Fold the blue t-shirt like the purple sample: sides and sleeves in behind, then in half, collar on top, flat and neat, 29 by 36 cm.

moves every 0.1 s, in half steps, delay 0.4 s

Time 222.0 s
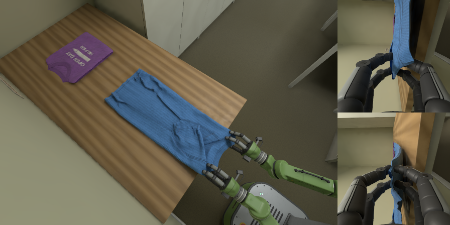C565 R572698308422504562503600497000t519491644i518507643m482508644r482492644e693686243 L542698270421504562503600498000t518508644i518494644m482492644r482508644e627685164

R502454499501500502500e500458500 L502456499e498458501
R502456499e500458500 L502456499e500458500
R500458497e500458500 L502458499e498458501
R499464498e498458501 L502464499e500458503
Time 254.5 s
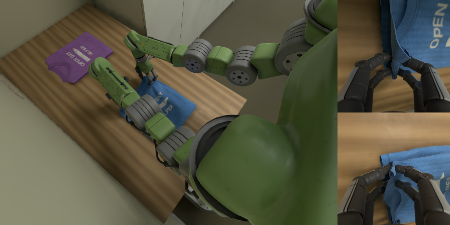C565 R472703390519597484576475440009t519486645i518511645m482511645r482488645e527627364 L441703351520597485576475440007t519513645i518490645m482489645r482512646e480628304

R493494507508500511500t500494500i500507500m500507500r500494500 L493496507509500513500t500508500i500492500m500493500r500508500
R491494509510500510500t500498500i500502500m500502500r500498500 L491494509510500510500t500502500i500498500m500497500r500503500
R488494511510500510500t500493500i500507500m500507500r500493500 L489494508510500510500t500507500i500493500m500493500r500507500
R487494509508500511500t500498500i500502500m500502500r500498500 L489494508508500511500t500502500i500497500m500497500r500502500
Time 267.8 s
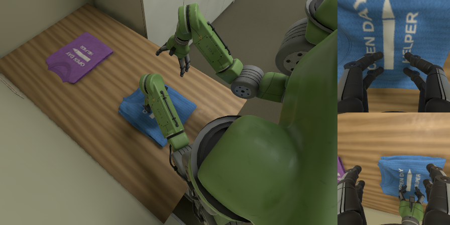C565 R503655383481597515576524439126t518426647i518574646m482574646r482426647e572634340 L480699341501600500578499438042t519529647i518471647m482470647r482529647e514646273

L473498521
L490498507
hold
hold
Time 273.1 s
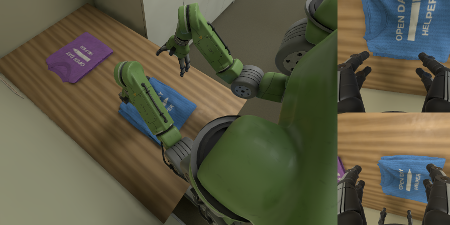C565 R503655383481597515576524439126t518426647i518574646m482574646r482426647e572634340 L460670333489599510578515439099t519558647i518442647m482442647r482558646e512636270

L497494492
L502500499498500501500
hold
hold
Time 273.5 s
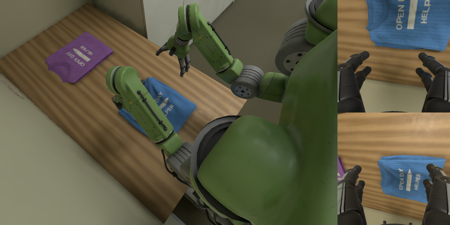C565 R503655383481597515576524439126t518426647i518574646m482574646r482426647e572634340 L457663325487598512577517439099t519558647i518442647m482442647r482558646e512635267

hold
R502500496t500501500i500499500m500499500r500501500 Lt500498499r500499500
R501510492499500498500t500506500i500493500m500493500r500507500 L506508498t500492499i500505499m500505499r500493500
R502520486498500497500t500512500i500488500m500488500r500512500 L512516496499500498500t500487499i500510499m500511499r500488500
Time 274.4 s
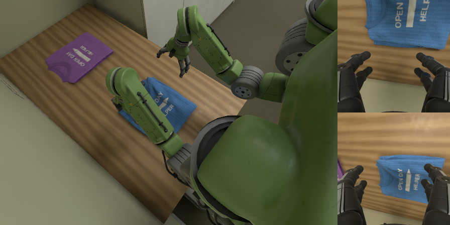C565 R503657382482597514576523439119t518433647i518567647m482567647r482433647e572635340 L458665325487599510577517439087t519551646i518447646m482447646r482552646e513636267

R505546469495500493500t500506500i500488500m500488500r500511500 L527538496497500495500t500493500i500505500m500505500r500495500
R506550467495500493500t500508500i500488500m500488500r500511500 L528542495497500495500t500489500i500505500m500505500r500495500
R507552465494500495500t500509500i500488500m500488500r500511500 L528542495498500497500t500497500i500506499m500505499r500494499
R506552464494500495500t500509500i500488500m500489500r500512500 L528542495498500497500t500488498i500521495m500521495r500479495
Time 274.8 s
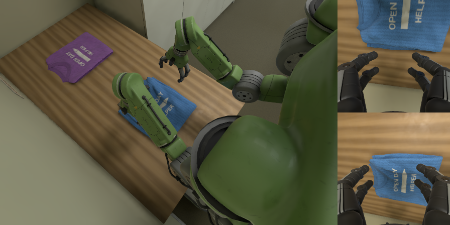C565 R504667376486598511577518438091t518444647i518551647m482550647r482448647e575639337 L463672324490599508578513438064t519543646i518463647m482463646r482536646e516639264

R506552467495500493500t500509500i500495500m500495500r500511500 L529542492497500495500t500497500i500501500m500501500r500499500
R506548467495500493500t500509500i500495500m500495500r500505500 L529540492497500495500t500499500i500498501m500498501r500503501
R504548468494500495500t500511500r500504500e505508497 L527540493497500495500t500501501i500491502m500491502r500510502e507518490
R504546468495500496500t500503499i500494499m500494499r500506499 L525536494497500495500r500505501
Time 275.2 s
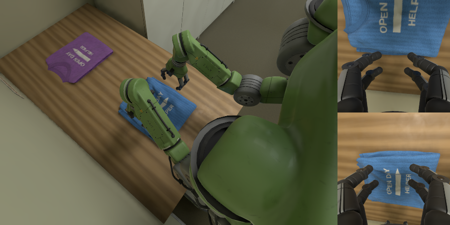C565 R505677369491599507578512438067t518453647i518537647m482536647r482461647e577644336 L468681323493600506578509438048t519535646i518470646m482470646r482529646e519642261

R506544471495500496500t500513497i500479494m500480494r500521494 L524534495
R506538474497500495500t500504500i500499500m500501500r500501500 L524532495498500497500
R505534477497500495500t500510499i500491498m500491498r500509498 L521528495498502497500
R504530478496500498500t500498502i500511503m500510503r500490503 L517524496498500497500
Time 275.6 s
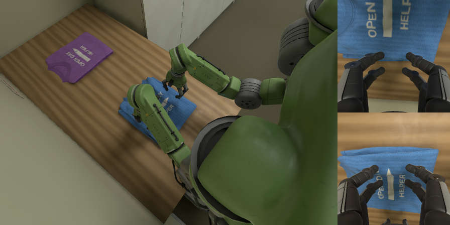C565 R506688362496600504578506437050t518465647i518531647m482531647r482469647e579647334 L474690322497600503578505438043t519531646i518472646m482472646r482528646e521645259

R505526482496500498500t500498500 L515522497
R502520489 L510518497499500498500
R502518496r500496500 L504516499
R502518499 L500518500
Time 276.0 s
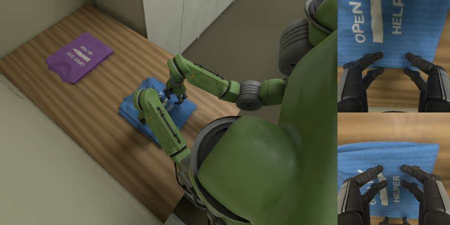C565 R507696357499600501578501437032t518474646i518521645m482522645r482479645e580649334 L479697321499600501578502437043t519530646i518471646m482471646r482530647e522647257

R500520500 L502522499
R502524499 L502524499
R502524499 L502524499
R502520499 L500520497
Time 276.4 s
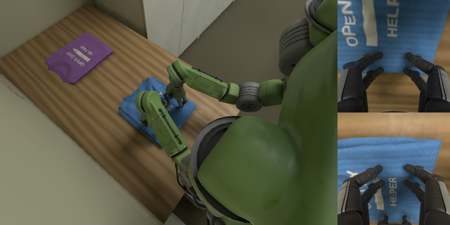C565 R507701355500600500578500437043t518470646i518530647m482529647r482471647e580651334 L480701321500600500578500437043t519530646i518471646m482471646r482530647e522648257

R502516499 L502516499
hold
Rt500500501m500501500 Li500499501m500499501
R503496500 L500496497r500501500
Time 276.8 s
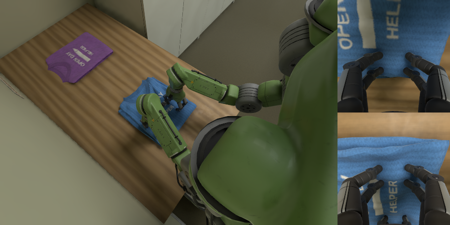C565 R507705355500600500578500437044t518470646i518530647m482529647r482470647e581653334 L480705321500600500578500438043t519530646i518470646m482471646r482530647e522649257

R501486502t500499501 L500486497
R501476502m500502500r500499500 L502476499i500499501m500499501
R502468499 L502468499
R502468499m500501500 L502468499
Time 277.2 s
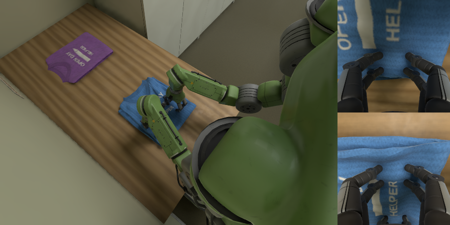C565 R507707354500600500578500437043t518470646i518530646m482529647r482470646e581653334 L480707321500600501578501438043t518530646i518471646m482471646r482529646e522650256

R500474500 L498474501m500501499
R485484513m500499500 L485484513i500501499
R467494526 L468494528
R452498539 L452498539
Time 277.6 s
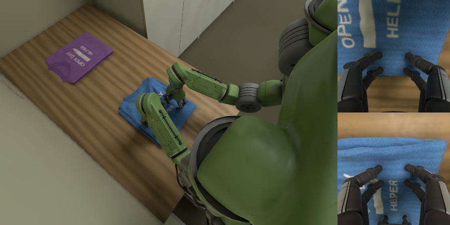C565 R507702355500600500578500437045t518470647i518530647m482531647r482470646e580651334 L480702321500600500578500437045t519530646i518469647m482469647r482530646e522648256

R444500545 L445500546
R440498550 L440498550
R441498549 L443498548
R450498543 L448496541
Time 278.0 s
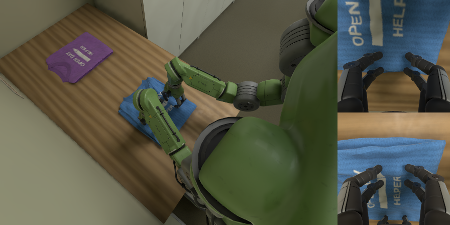C565 R503699358500600500578500437045t518470647i518530647m482530647r482470646e573650336 L476699324500600500578500438044t519530646i518470646m482471646r482530646e518647263

R461498532 L461500532
R478504518 L478504518
R493510505 L493512505
R502518499e500502500 L502518499e500518500
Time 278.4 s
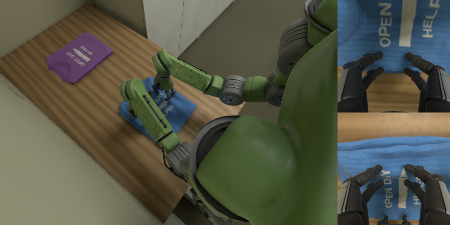C565 R490699369500600499578499437045t518470647i518530647m482530647r482470646e560648342 L463699335501600500578499438044t519530646i518470646m482471646r482530646e508645275

R503520498 L503520498
R503524498 L502522499
R500524500 L502524499
R500522500 L502520499
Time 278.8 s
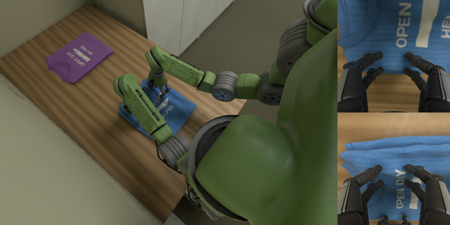C565 R486701372500600500578500437045t518470647i518530647m482530647r482470646e557647344 L458701338500600500578500437044t519530646i518470646m482471646r482530646e506646277

R502516499t500500499 L502516499
L502510499
L502504499
R502494499t500501500r500501500 L502494499i500499501m500499501
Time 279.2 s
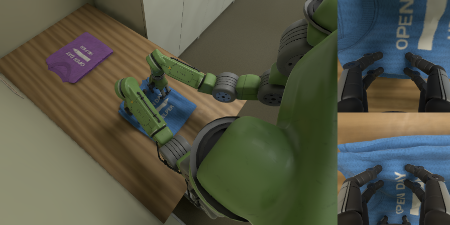C565 R486706372500600500578500437045t518470647i518530647m482530647r482470646e557649343 L459706338500600500578500437044t519530646i518470646m482471646r482530646e506649277

R502484499 L502484499
R503474500 L502474499m500499501
R502466499 L502468499
R502466499 L502468499
